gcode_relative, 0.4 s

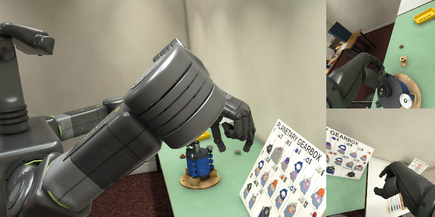R 415 -240 352, 0 0 -100, 70 -71 0, 21, tips 15 22 124, 15 72 126, 6 44 74, -10 40 66, -22 39 59. L 615 338 150, 2 2 -100, 34 -94 -2, 19, tips 15 -30 124, 24 -63 125, 6 -65 125, -10 -43 56, -22 -42 51. Base. Camera 1 -808 628, 40 88 -24, 89 -44 -12

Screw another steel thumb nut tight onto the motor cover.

T2 G91 G1 X0.6 Y-0.2 Z-5.7 A0.0 B0.0 C0.0 S3.9
